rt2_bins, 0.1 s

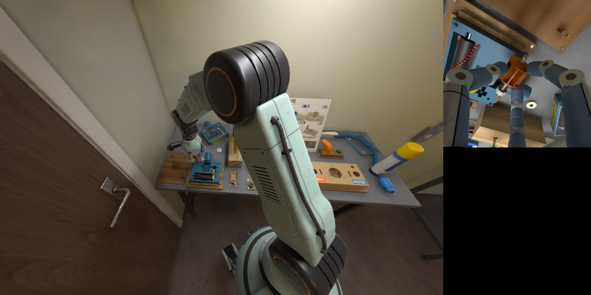R 480 106 92, 1 1 -100, 86 -51 0, 29, tips 0 -21 146, 19 11 146, -21 12 147. Base. Camera 40 176 690, 56 -28 -78, -45 -89 0

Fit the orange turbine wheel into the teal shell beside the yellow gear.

0 117 119 127 128 128 128 229 128 128 128 128 128 128 128 128 128 128 128 128
